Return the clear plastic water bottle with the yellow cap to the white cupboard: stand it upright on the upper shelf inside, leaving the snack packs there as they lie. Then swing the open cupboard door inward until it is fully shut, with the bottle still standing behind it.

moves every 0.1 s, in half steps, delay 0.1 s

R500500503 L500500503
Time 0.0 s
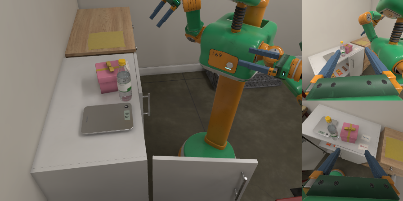C541 R502618526436574478464496593080e538580490 L578606429422508563562494578080e643643412

R500504503 L500504503
R500516503e500516500 L500516503e500516500
R500532503e500534500 L500530503e499530499
R501544501e500544500 L500542503e500542500
R501552501e499544499 L501550501e503548503
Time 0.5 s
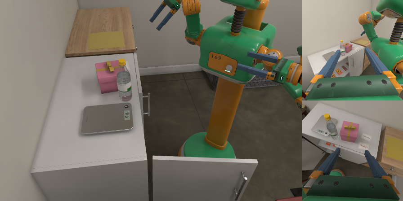C541 R502623526436574479464496593080e538584490 L577611429423507563563494578080e643647413

R500550503e499542499 L503550503e501548504
R500542503e500540500 L501544504e500542500
R500542503e500540500 L500542503e500540500
R500542503e500540500 L500540503e499538499
R500540503e500540500 L500538503e499538499
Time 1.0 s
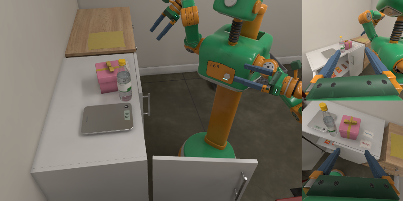C541 R502636526436574478464496593080e538595489 L578624429423507563563494578080e644659413

R501538501e500540500 L500536503e499538499
R501538501e500540500 L500538503e499538499
R500534503e500540500 L500534503e499536499
R500524503e501536501 L500524503e499526496
hold
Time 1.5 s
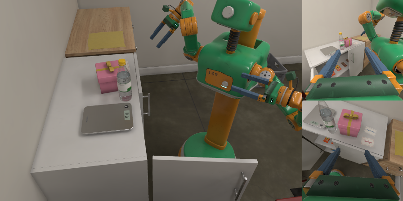C541 R502646526436574479464496593080e538606489 L578634429423507563563494578080e644670413

hold
hold
hold
hold
R501500501499502501500 L500502500499498499500
R501498501497506500500 L499506499496496496500
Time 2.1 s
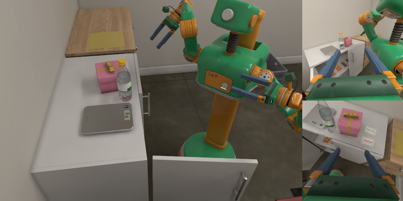C541 R502646526436574479464496593080e538609490 L578634429423507563563494578080e644671412

R503496503496510501500 L499508496493494493500
R504496501494514503500 L497510494491492489500
R503492500493520504500 L496514490489488486500
R501488499493524507500 L496516487487484482500
R500486497492526509500 L494520486486482477500
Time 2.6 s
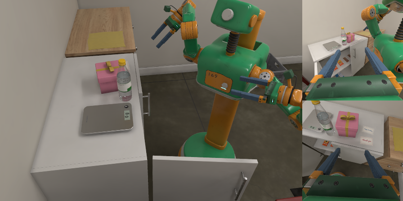C541 R503645526432571483476499597080e539610487 L577637427420518556557495582080e645668412

R497484497490530510500 L494522486484482476500
R494484494492530511500 L494522486484482476500
R491482492493530513500 L496520484486480475500
R489480492493528516500 L497520483487480473500
R487480490494526517500 L496520484489480475500
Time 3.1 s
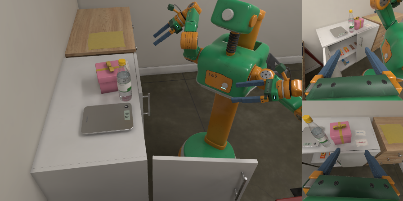C541 R502640524422563500504505600080e538618478 L575642422418544538540496592080e647659412

R484478485496526518500 L497520486490480473500
R480478477499526521500 L499520484490482473500
R477478472502522524500e479578468 L497518486491484475500
R474480463504518527500e476586476 L499516487494484477500
R470482453507514530500e483600480 L500514492494486480500
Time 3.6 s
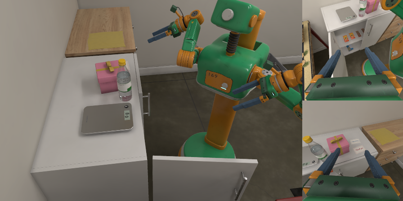C541 R497634518414546520527509596080e534635468 L574648417428566518522497597080e642653409

R466488441510508530500e486612489 L500510494496490484500e489484497
R461498428511500528500 L500506497499494490500e497488500
R460508418514492528500 L499504499500496494500
R464518411514484525500
R467526408514478520500 L500500503
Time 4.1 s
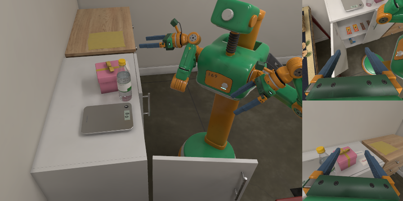C541 R488632500406518530532507595080e530667467 L574651415436576510513498599080e639648408

R470530414511474514500
R476530422509474511500
R483526435504476507500e503544528
R487522451501480504500e500530523
R491516466501486501500
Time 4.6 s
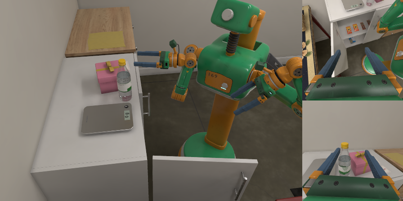C541 R481639478401502512512501599080e532687476 L574651414436576510513498599080e639649408

R494508480501490501500
R497504492
hold
hold
hold
hold
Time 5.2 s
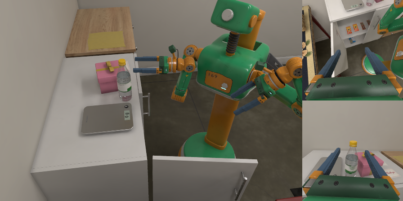C541 R479641472400501504504500600080e533690479 L574651415436576510513498599080e639649408

R500500506
R499500507 L500500506
hold
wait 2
R496504501
R489510503
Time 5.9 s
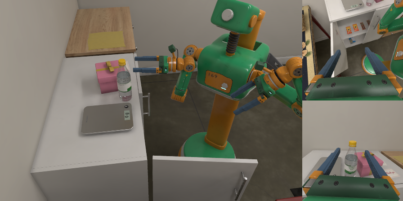C541 R479641472400501504504500600080e532690479 L574651415436576510513498599080e639649408

R480520506500500497500
R472528506
R463536506499500496500
R459540504500500494500
R459540504
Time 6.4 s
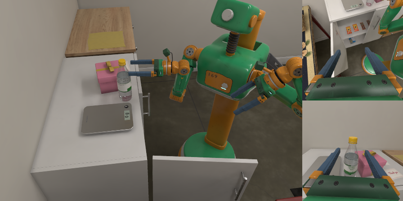C541 R473647473400503504504500600080e531695484 L574651415436576510513498599080e639649408

R462538504499500496500
R465536504
R469532503500498497500
R476526504500498497500
R482520504500500497500
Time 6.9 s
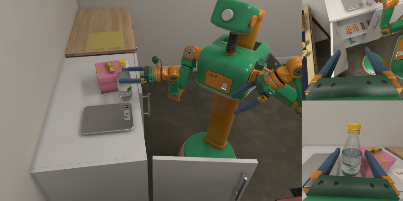C541 R462657473400505504504500600080e530700492 L574651415436576510513498599080e639649408

R487512501500500497500
R493506501e492500506
hold
hold
hold
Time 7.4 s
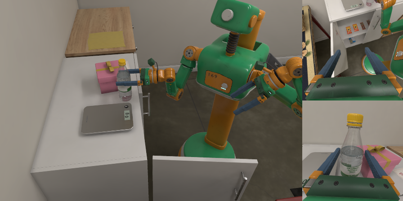C541 R459660474400507504504500600080e529700494 L574651415436576510513498599080e639649408

R501500501500500500460
R501500501500500500460
R500502503500500500460
R500502503500500500490
R500502503499500499490
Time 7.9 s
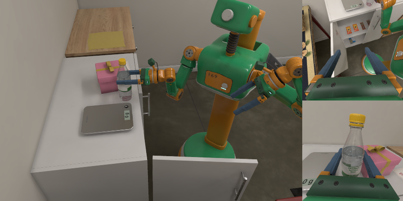C541 R459660473400507504504500600060e529700494 L574651415436576510513498599080e639649408

R500502503499500499490
hold
hold
hold
hold
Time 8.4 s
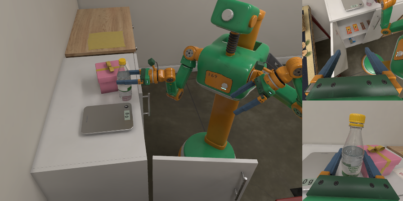C541 R459660473400507504504500600060e529700494 L574651415436576510513498599080e639649408

R500498503
R499490501
R503478500 L500498503
R510466496499496501500
R523456486499490501500
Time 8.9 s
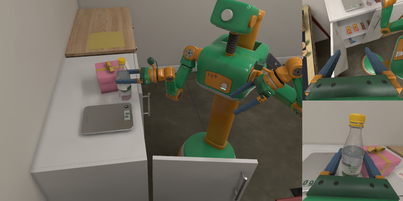C541 R459658473400508504504500600060e528699492 L574651415436576510513498599080e639649408

R534454474500486503500
R545456460500480503500
R555460450500474503500
R563466445499470501500
R569470442499468501500e517480472
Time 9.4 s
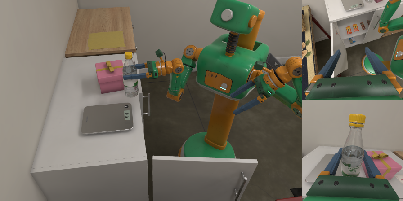C541 R469648464401508488488500599060e529692483 L574651415436576510513498599080e639648408

R573478440501468501500
R573486440501468501500
R569492445499470501500
R561496453499474501500
R544498467500482500500
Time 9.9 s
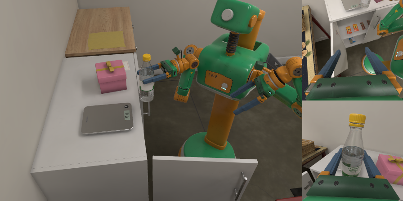C541 R488643448408507461460500592060e536689476 L574651415436576510513498599080e639648408

R528498480500488500500
R513498490
hold
hold
hold
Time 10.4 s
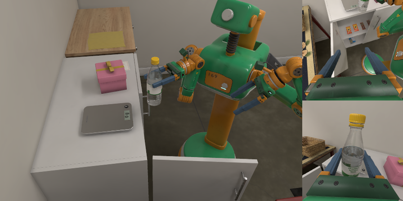C541 R495643442413507452452500588060e540688475 L574651415436576510513498599080e639648408

R501500504 L500502503
R501504504e493504499 L500506503e501504501
R500510503e493510499 L500512503e501510501
R500518503e497518500 L500518503e500518500
R500524503e500526500 L500524503e499526499
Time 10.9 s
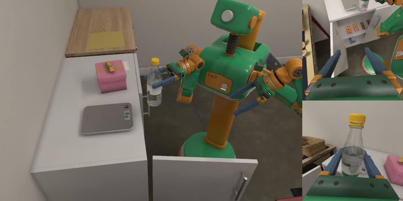C541 R495644442413507452452500588060e539690475 L574652415436576510513498599080e640650409

R500530503e499532499 L501530504e497532500
R500536503e499536499 L500536503e497538500
R500540503e499542501 L500544503e500542500
R501546504e500548506 L500550503e503546500
R501550504e503550508 L500550503e504546501
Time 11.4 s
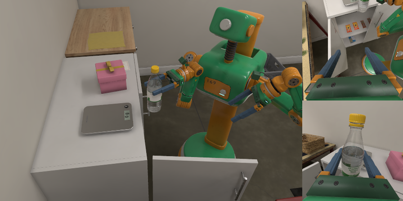C541 R495654442413507452452500588060e539699475 L574662415436576510513497599080e640659409

R500542503e501544504 L501542504e500540500
R500536503e500538500 L501538504e499538499
R500534503e499534496 L500534503e496534499
R500538503e499540499 L500538503e497538500
R500540503e500542500 L500542503e499542499
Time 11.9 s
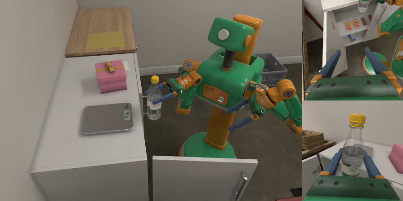C541 R495666442413507452452500588060e539711476 L574674415436576510513498599080e641671409

R500538503e500540497 L500540503e497540500
R500540503e500542500 L500542503e499542499
R501540504e500542500 L500542503e499542499
R501540504e500542500 L501542501e499540499
R500538503e499540499 L501540501e497540500
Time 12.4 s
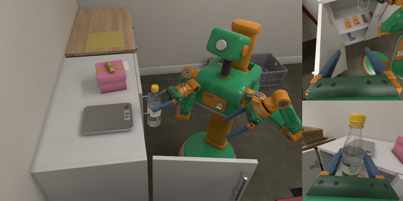C541 R495678442413507452452500588060e539723476 L574686415436576510513497599080e641682409

R500538503e499538499 L500538503e496538499
R500536503e500538497 L500536503e496538499
R500540503e500542500 L500542503e499540499
R501540501e500540500 L500542503e500540500
R501538501e500540500 L500540503e497540500
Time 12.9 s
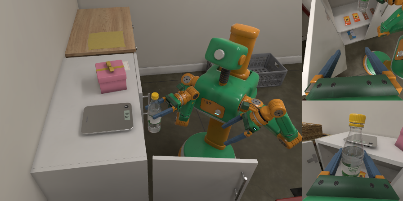C541 R495689443413507452452500588060e539734476 L574697415436576510513498599080e641693409

R500536503e499538499 L500536503e496538499
R500536503e499538499 L500538503e497538500
R500536503e500538497 L500538503e497538500
R500540503e500542500 L501540501e499540499
R500540503e500540500 L501540501e499540499
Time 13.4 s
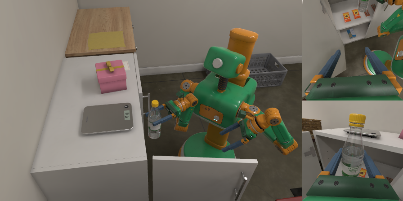C541 R495700442413507452452500588060e539745476 L574708415436576510513498599080e641704409

R500540503e500542500 L500542503e500540500
R500542503e500542500 L500544503e500542500
R500542503e500544500 L500542503e499544499
R501540501e500542500 L500542503e497542500
R501540501e500540500 L500540503e499540499
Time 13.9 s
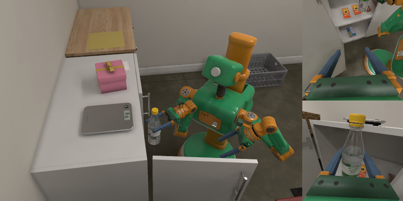C541 R495712443413507452452500588060e539757476 L574719415436576510513498599080e641716409

R500538503e500540500 L501540501e499540499
R500536503e500538500 L501538501e497538500
R500536503e499538499 L500536503e497536500
R500538503e499540499 L500538503e497538500
R500538503e500540497 L500540503e497540500
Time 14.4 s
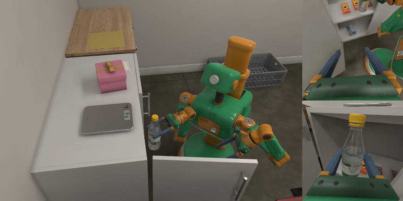C541 R495723443413507452452500588060e539768476 L574730415436576510513498599080e641727409

R500540500e500542500 L499542501e499542499
R500540500e500540500 L499540501e499540499
R500538503e500540500 L501540501e499540499
R500536503e499536499 L501538501e497538500
R501532501e499534496 L500534503e496536499
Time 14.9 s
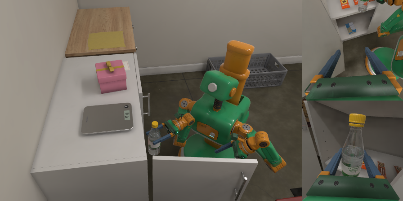C541 R495734443413507452452500588060e539779476 L574742415436576510513498599080e641739409

R500526503e499528490 L500526503e492530497
R500518503e499520493 L501520501e493522499
R500512503e499514499 L501512501e496514499
R500506503e500510503 L500506503
hold
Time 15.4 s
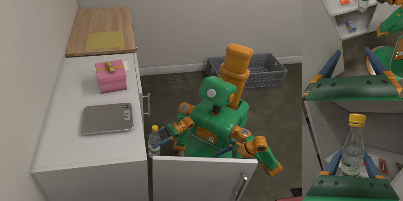C541 R495741443413507452452500588060e539786475 L574748415436576510513498599080e639746409

hold
hold
R492498503
R479496507
R462494513500502500500
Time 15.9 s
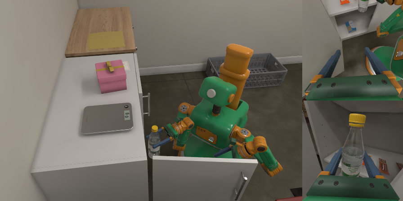C541 R494741443413507452452500588060e539786475 L574749415436576510513497599080e639746409

R445492519500504500500
R431492522500506500500
R422492524499510501500
R415492526499514501500
R412494523500516500500
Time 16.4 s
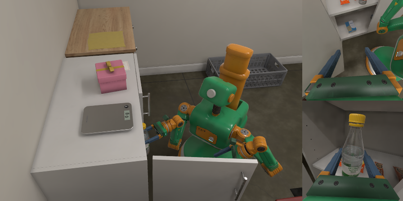C541 R478739447411507456456500590060e531785477 L574749415436576510513498599080e640746409

R411496522500520500500e460490514
R412498520500524500500e463490514
R414498519499524501500
R412498517499524501500
R411498519500524500500
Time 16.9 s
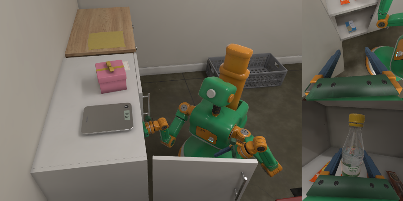C541 R453739452404507474474500597060e522782480 L574749415436576510513498599080e639746409

R412498520500524500500
R418498517500524500500
R419498516500524500500
R428498516500520500500
R438498514500516500500
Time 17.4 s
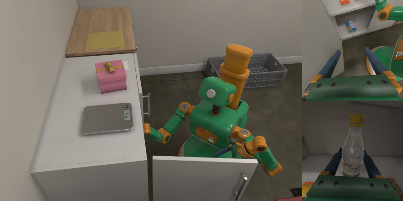C541 R428739456400507498498500600060e514771480 L574749415436576510513498599080e640746409

R448500510500514500500
R459504507500512500500
R473512507500508500500
R484522504500504500500
R493528501
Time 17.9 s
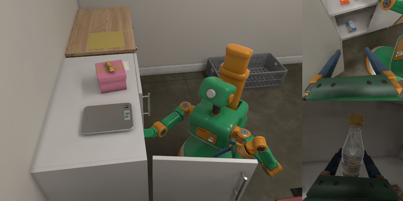C541 R414741459401507511511500599060e509759481 L574749415436576510513498599080e640746409

R499528501
R503524503
R503516503
R503510503499502499500
R501508501
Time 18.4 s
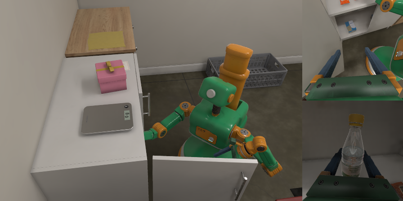C541 R412748459401506511511500599060e509762482 L574749415436576510513498599080e639746409

hold
hold
hold
R499510501499500499520
hold
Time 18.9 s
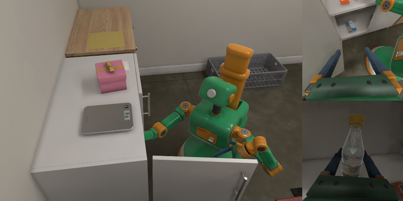C541 R413748459401506512512500599060e509762482 L574749415436576510513498599080e639746409

hold
R503498503
R507498501
R513498499 L500500500
R524496498
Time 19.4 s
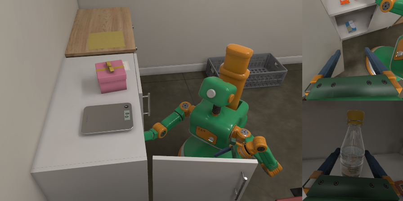C541 R413749459401507512512500599080e509763482 L574749415436576510513498599080e639746409

R538494498e511532497
R551496497501500499500
R559496497
R565496497500500503500
R572500501500498506500
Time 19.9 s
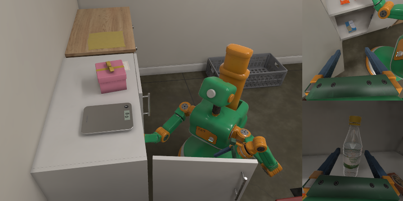C541 R424748458401508512512500599080e514772481 L574749415436576510513498599080e639746409

R579508508501496510500
R586514515501494513500
R591520517501494516500e547574535
R595524518501492516500e548570545
R596528517500490511500
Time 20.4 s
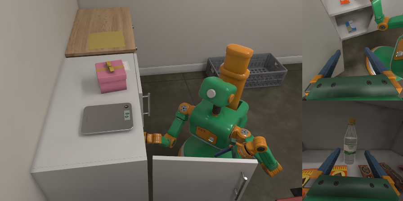C541 R447751460400498505505500600080e525790485 L574749415436576510513497599080e639746409

R598528512500490506500
R598530507501492496500
R599534502501490487500
R593532500500490483500e552512507
R581528498500492483500e525506506
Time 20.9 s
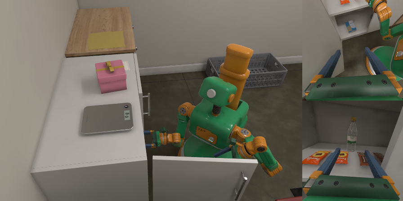C541 R475759462400497493493500600080e543802494 L574749415436576510513497599080e639746409

R564524498501494487500e508502503
R542518500501496490500e503500500
R523510500501498493500e501498496
hold
hold
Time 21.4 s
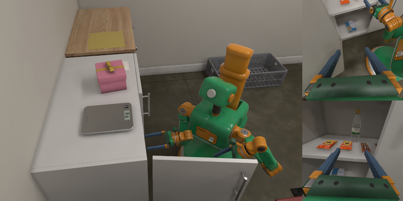C541 R490764462401507487487500599080e547803495 L574749415436576510513498599080e639746409

hold
hold
hold
R501500499
hold
hold
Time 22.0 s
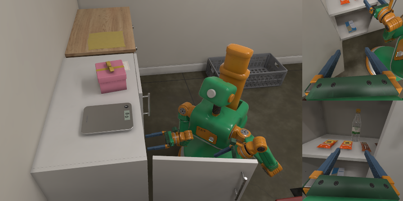C541 R490764461401508487487500599080e547803495 L574749415436576510513498599080e639746409

hold
L500498503
R500492500e499492501 L500492503e500490500
R500484500e499484501 L499484501e500482500
R500476503e500476503 L499476501e500474500
R500468503e501468501 L501466501e500466500
R500460503e500462500 L501460501e500460500
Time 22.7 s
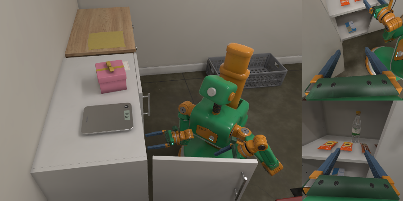C541 R490761461401508487487500599080e547800495 L574745415436576510513498599080e639743409

R500454500e499458496 L499454501e496456499
R500448500e499454490 L499448501e493450499
R500450503e500456494 L500450503e494452500
R500458503e500458500 L501456501e500458500
R499460501e500460503 L500460500e500460500
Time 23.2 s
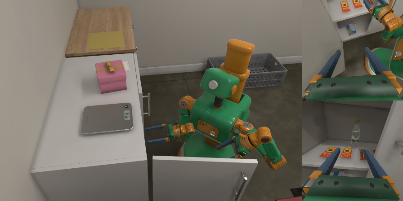C541 R490748461401508487487500599080e547788493 L574732415436576510513498599080e638731408

R500460500e500460503 L499460501e500460500
R501458501e500458500 L500458503e500456500
R500458503e500458500 L500456503e500456500
R499460501e500460503 L500458503e500458500
R499458501e499460501 L500458503e500458500
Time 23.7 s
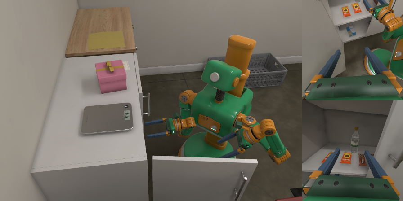C541 R490737461401508488487500599080e547776493 L574721415436576510513498599080e638719408

R500458503e499460501 L500460500e500460500
R501458501e500460500 L500458500e499458499
R501460501e501460501 L500458503e500458500
R500460503e500460500 L500458503e500458500
R499460501e499460501 L500460503e499460499
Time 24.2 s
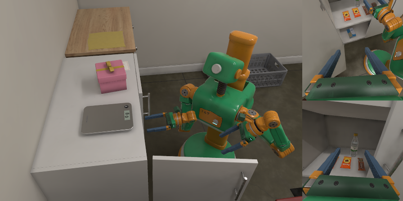C541 R490725461401508487487500599080e547765493 L574709415436576510513498599080e638707408

R499458501e499458501 L500458503e499458499
R500458503e500458500 L499458501e500458500
R500458503e500460500 L499458501e500458500
R501458501e500460500 L500458503e500458500
R501460501e500460503 L500460503e500460500
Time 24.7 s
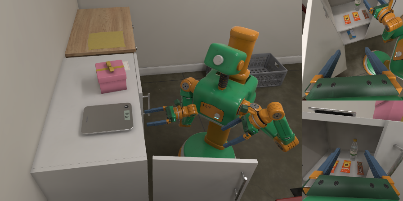C541 R490714461401508487487500599080e547753493 L574698415436576510513498599080e638696408

R499460501e500460503 L500460503e500460500
R499458501e499458501 L500458503e500458500
R500458503e500458500 L500458503e500456500
R500460503e500460503 L500458503e500458500
R500460503e499460501 L500458500e499458499
